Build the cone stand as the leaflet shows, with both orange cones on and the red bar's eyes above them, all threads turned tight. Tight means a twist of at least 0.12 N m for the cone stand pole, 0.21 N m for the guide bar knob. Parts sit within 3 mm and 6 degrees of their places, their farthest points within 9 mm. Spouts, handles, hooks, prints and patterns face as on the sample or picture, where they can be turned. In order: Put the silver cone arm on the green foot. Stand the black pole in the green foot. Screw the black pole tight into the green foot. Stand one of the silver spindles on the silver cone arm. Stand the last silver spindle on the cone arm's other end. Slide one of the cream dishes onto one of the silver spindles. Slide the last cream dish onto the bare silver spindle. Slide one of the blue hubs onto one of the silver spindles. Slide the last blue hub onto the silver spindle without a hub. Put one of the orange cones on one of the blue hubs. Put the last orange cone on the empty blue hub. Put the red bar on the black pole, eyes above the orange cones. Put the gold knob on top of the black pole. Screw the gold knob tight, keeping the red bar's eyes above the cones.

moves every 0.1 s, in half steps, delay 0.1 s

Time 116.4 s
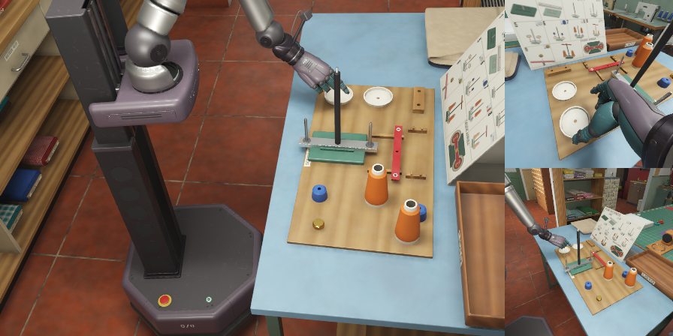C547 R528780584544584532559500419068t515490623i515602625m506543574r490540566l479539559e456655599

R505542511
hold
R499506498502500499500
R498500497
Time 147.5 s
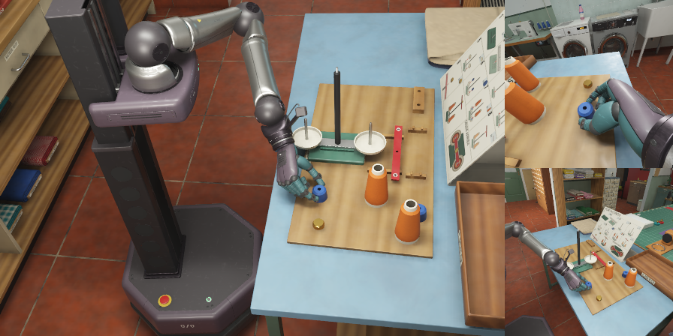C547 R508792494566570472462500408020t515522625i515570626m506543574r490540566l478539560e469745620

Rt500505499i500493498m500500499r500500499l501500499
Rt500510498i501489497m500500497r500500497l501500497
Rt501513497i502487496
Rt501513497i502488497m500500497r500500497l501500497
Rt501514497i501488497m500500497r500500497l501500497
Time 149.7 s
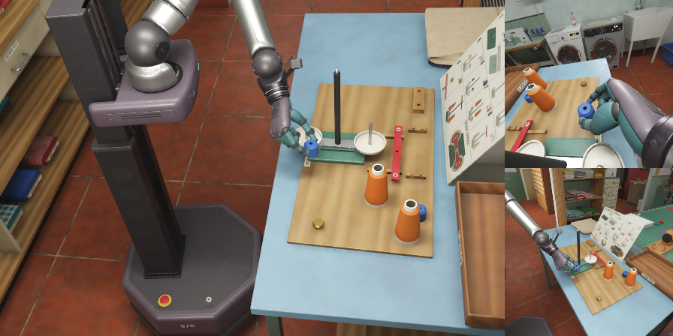C547 R506772517564570467454500411019t515522624i515568625m506545563r490543556l478542551e461682623

R492444585500510500500
R489446592500510500500
R488456587501510502500
R489480566501508502500
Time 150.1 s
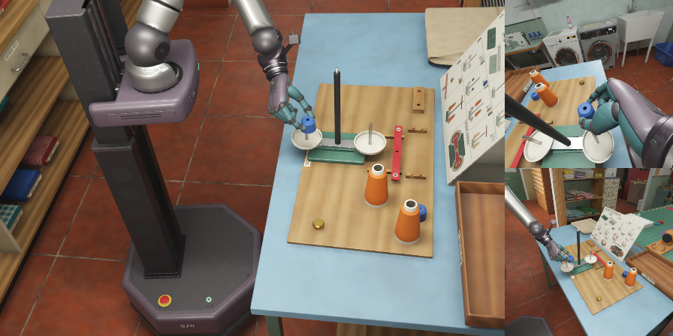C547 R504762532562569463449500414019t515522624i515568625m506545563r490543556l478542551e448655609

R494510539
R498524515
R498520504e510522520
hold
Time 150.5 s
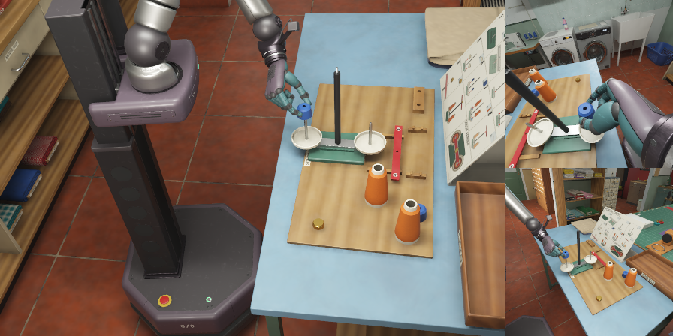C547 R503763539560570461447499415019t515522624i515568625m506545563r490543556l478542551e447655609

R496502498
hold
hold
hold
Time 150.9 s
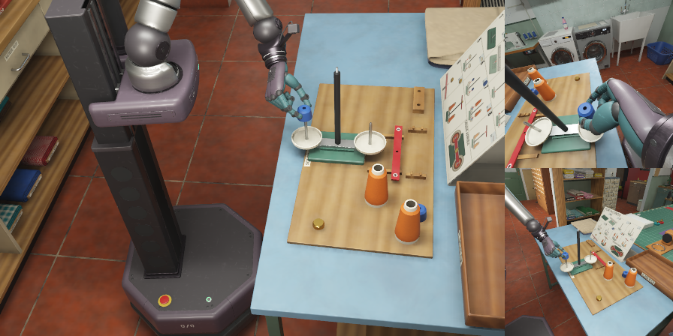C547 R503764539560570461447500415019t515522624i515568625m506545563r490543556l478542551e447656611

R501500497
R503502498498500501500
R503504498
R501506497
R499508498t500514497
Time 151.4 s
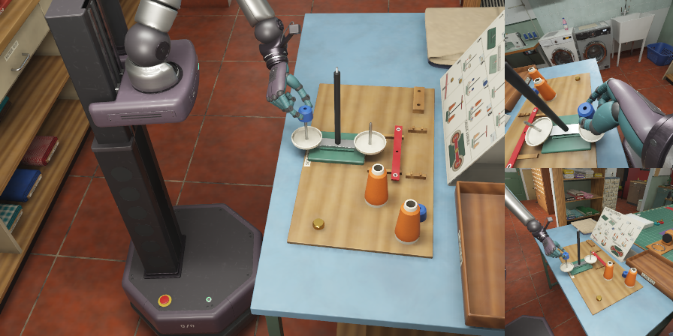C547 R504765539560570461447499415019t515522624i515568625m506545563r490543556l478542551e448657611

R496510498
R497510499
R499510498
R499510498
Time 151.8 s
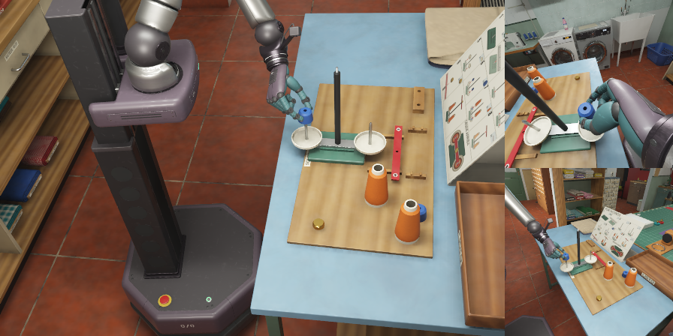C547 R504766539560570461447498415019t514523624i515568625m506545563r490543556l478542551e449659612

R498510497
hold
hold
hold
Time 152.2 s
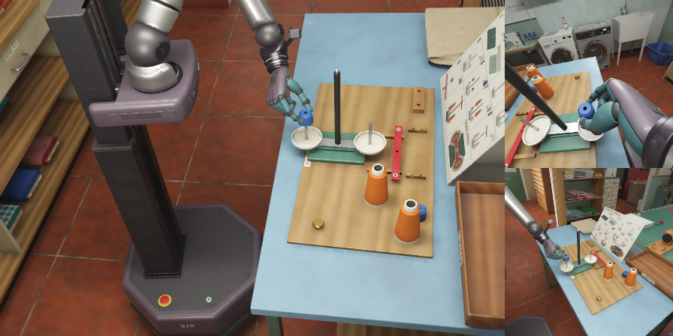C547 R504768539560570461447499415019t514523624i515568625m506545563r490543556l478542551e450660613

R497500499
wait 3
R498514497
R498530497
R496548498
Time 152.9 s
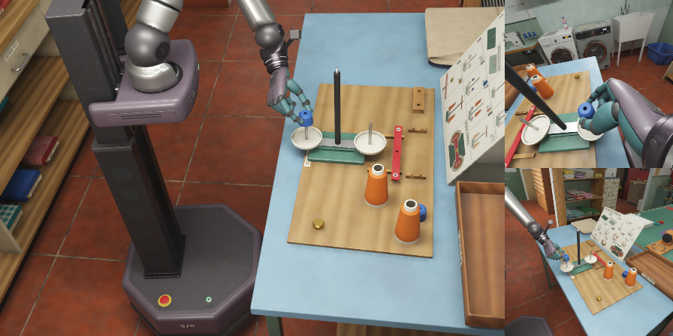C547 R504769539560570461447499415019t514523624i515568625m506545563r490543556l478542551e451661613

R496558498500502500500
R496558498
R497554499
R496544498500500500500e518548524
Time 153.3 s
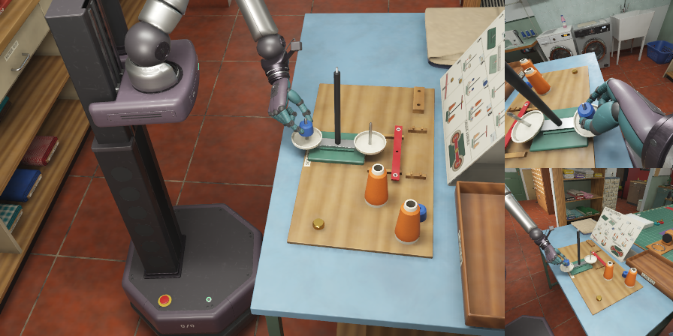C547 R504779539560570460446498416019t514523624i515568625m506545563r490543556l478542551e456669617

R496532498
R497520499
hold
hold
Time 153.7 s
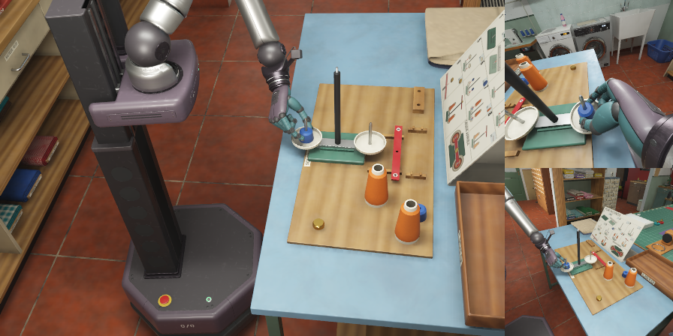C547 R504784539560570460446498416019t514523624i515568625m506545563r490543556l478542551e459676621

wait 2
Rt501507499i501494499
Rt501500500i500499500
Rt500498500i500502500
Rt500496500i500504500
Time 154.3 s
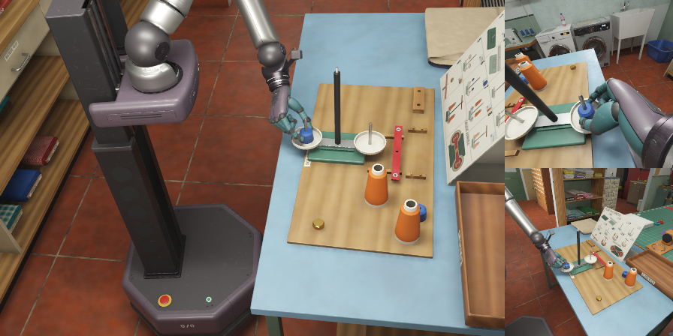C547 R504784539560570460446498416020t514522624i515569626m506545563r490543556l478542551e459676621

Rt500491500i500510500m500499503r500499502l500499501
Rt500492500m500500506r500496504l501497503
Rt500496500m500500506r500499505l501498505
Rm500500506r500499503
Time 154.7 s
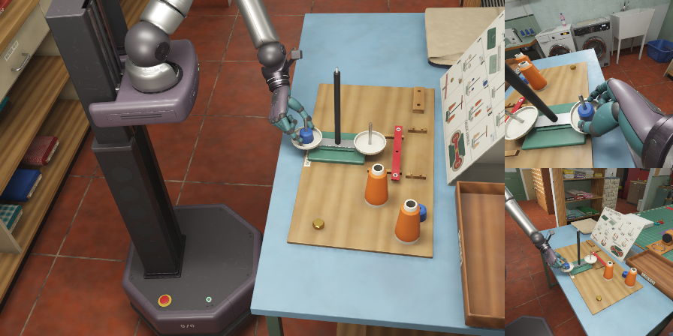C547 R504784539560570460446498416033t514514624i515579626m506544567r490541558l478540553e459676621

Rm500499505r500501505l500500502
Rm500499504l500500503
hold
Rr500500502l500500503
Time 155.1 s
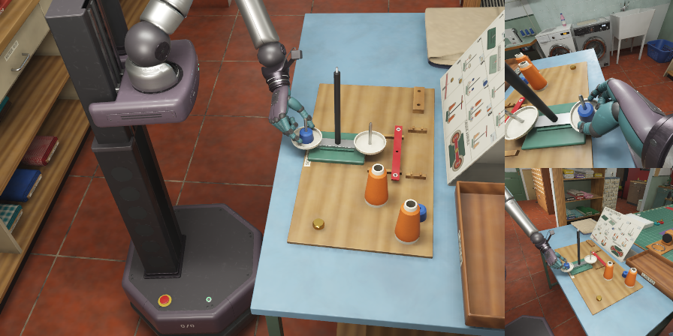C547 R504784539560570460446498416033t514514624i515580626m506543573r490541563l478539556e459676621

R489492505m500500501
R472478515t501500500r500499501
R451460528r500499501l501500501
R437448539
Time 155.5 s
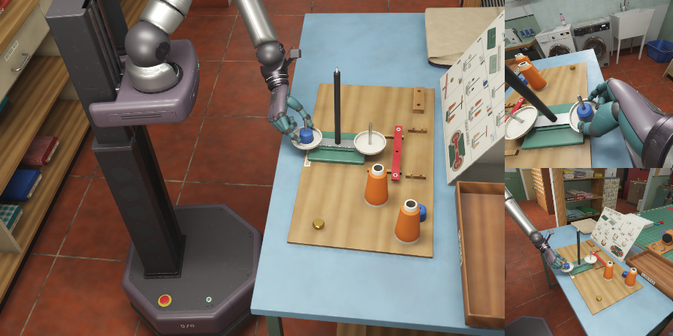C547 R502783540560570460446498416033t515514624i515580626m506543574r490541565l478539559e457675621

R441452537
R460468523
hold
hold
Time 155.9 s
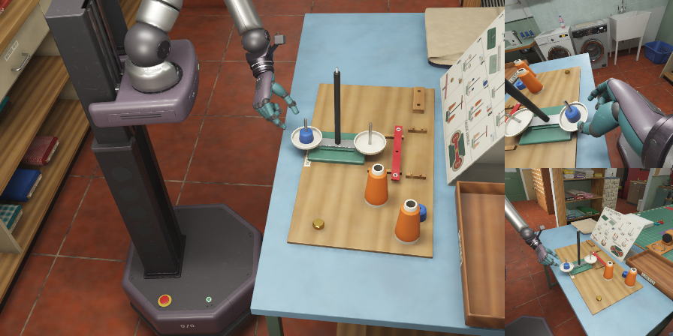C547 R493775546560570460446498416033t515514624i515580626m506543574r490540566l479539560e447664620

hold
hold
Ri501501500m500500501
Rt500494501i501508501m499501511r500499505l500499501
Rt500485501i503515501m498512532r499501525l501497513
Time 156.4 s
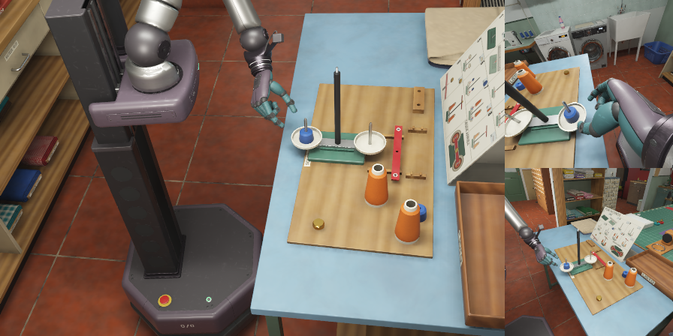C547 R493775547560570460446498416033t515514624i515580626m506543574r490540566l479539560e447664619

Rt500478499i505522499m498542547r497526550l499509537
Rt500480498i505515499m498555539r496559549l495541547
Ri504511498m500546518r498559530l492567528
Rm500528503r500537508l491556506
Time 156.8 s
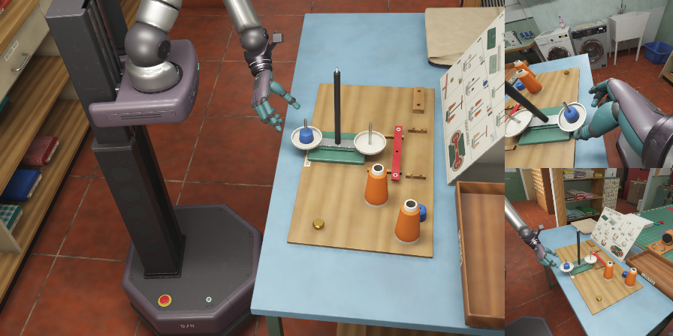C547 R493775547560570460446498416089t515491624i520602625m504587626r487577622l476560606e447664620

Rm500513499r501516498l498529493
Rr500509498l500508496
hold
R505492492499496503500t500513502i500491501m500491500r500492499l501492504
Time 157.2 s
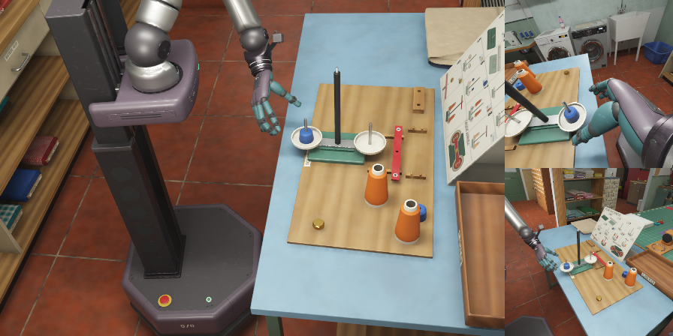C547 R493775547560570460446498416096t515488623i521604625m504606625r487603622l472603603e447664620

R521472477496484509500t500516501i500488500m500488500r500488500e494484487
R540448459493472519500t500514501m500488500r500488500l501491504e491466470
R557426441492458529500t500510499i500495498m500488500r500488500l500490503e488446451
R570416426491450534500t500505500i500492499m500488500r500488500l500490502
